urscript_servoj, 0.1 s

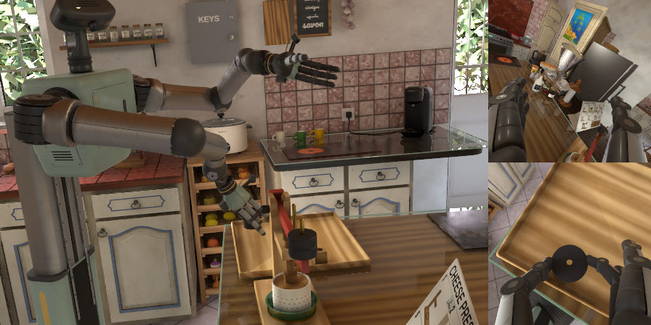R joints 81 -8 -109 90 -51 -32 -141, 456 222 76, 35 36 -86, 77 -64 4, 46, tips 0 -33 145, 23 85 142, 0 31 146, -23 79 145. L joints 66 54 -41 115 -36 -24 -153, 694 149 564, 85 -51 -7, -44 -79 44, 126, tips 0 76 145, 23 -74 147, 0 -74 147, -23 -74 147. Torso joints 910. Base. Camera 846 -1233 675, -26 93 -26, 97 25 -7
servoj([1.4064, -0.1353, -1.9003, 1.5668, -0.8829, -0.5613, -2.4606]) # right
rq_move(162) # right
set_thumb([0.000, -0.033, 0.145]) # right
set_index([0.023, 0.085, 0.142]) # right
set_middle([0.000, 0.031, 0.146]) # right
set_ring([-0.023, 0.079, 0.145]) # right
servoj([1.1542, 0.9453, -0.7106, 2.0051, -0.6302, -0.4168, -2.6757]) # left
rq_move(0) # left
set_thumb([0.000, 0.076, 0.145]) # left
set_index([0.023, -0.074, 0.147]) # left
set_middle([0.000, -0.074, 0.147]) # left
set_ring([-0.023, -0.074, 0.147]) # left
set_torso([0.910])
set_base([0.000, 0.000, 0.0000])

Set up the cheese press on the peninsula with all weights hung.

servoj([1.4074, -0.1346, -1.8994, 1.5693, -0.8844, -0.5627, -2.4587]) # right
rq_move(193) # right
set_thumb([0.000, -0.009, 0.138]) # right
set_index([0.023, 0.082, 0.144]) # right
set_middle([0.000, -0.005, 0.132]) # right
set_ring([-0.023, 0.078, 0.145]) # right
servoj([1.1542, 0.9453, -0.7107, 2.0062, -0.6305, -0.4177, -2.6752]) # left
set_base([0.000, 0.000, -0.0004])
